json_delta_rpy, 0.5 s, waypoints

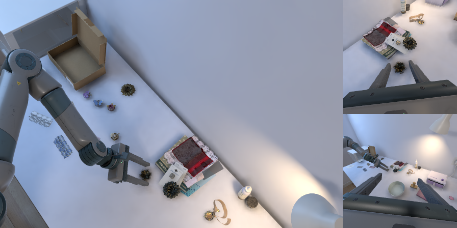R 588 -7 304, 7 91 -41, 96 -17 -23, 128. L 450 488 23, 65 4 -76, 6 -100 1, 65. Camera 486 98 1221, 3 48 -88, 99 8 8

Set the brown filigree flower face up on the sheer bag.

{"right": {"position": {"x": -0.9, "y": 0.2, "z": 0.4}, "rotation": {"roll": 0.1, "pitch": -0.1, "yaw": 0.0}}, "left": {"position": {"x": 1.0, "y": 0.0, "z": -8.3}, "rotation": {"roll": 0.2, "pitch": -0.1, "yaw": -0.2}}}
